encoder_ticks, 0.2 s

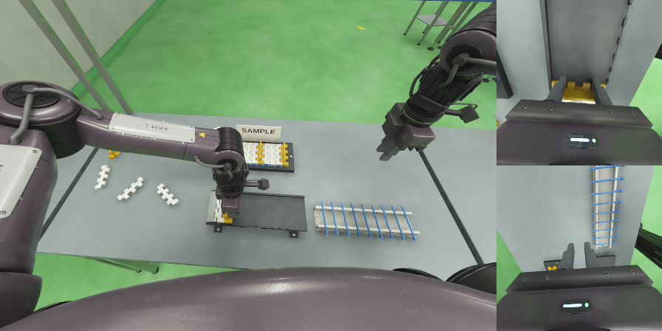R joints 148 68 -148 108 -82 17 41, 422 -400 247, -1 0 -100, -99 17 0, 19. L joints 91 14 -114 103 -66 -4 79, 381 16 61, -1 1 -100, -99 16 1, 50. Torso joints 805. Base. Camera 127 -9 664, 56 -5 -83, -8 -100 0
3731,2819,367,3279,1111,2240,2516,19,3082,2202,747,3222,1292,1999,2952,50,805,0,0,2048

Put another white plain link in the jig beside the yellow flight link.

3731,2819,366,3279,1111,2240,2516,19,3099,2208,764,3238,1274,2013,2963,50,805,0,0,2048
